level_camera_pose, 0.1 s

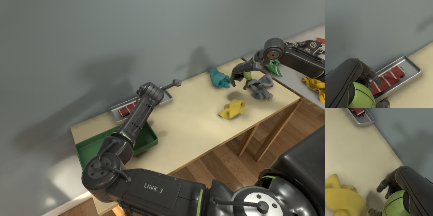R 350 607 694, 14 98 -11, -76 17 62, 21, tips 15 21 124, 15 72 125, 7 43 74, -10 40 66, -21 39 59. L -49 607 609, 13 96 24, 42 17 -89, 20, tips 15 -22 124, 15 -70 125, 6 -44 73, -10 -40 65, -21 -39 59. Base. Camera 1515, -2 74 68, 100 2 0
R588652423514598489424517562021t500500500i500500500m500500500r500500500l500500500 L488652402513596524542517411020t500500500i500500500m500500500r500500500l500500500 B500500500

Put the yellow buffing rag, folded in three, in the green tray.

R587653424515598484431522569021r500499500l501500499 L490652401518595526542517411022t500501500i500497500m500500501r500500501
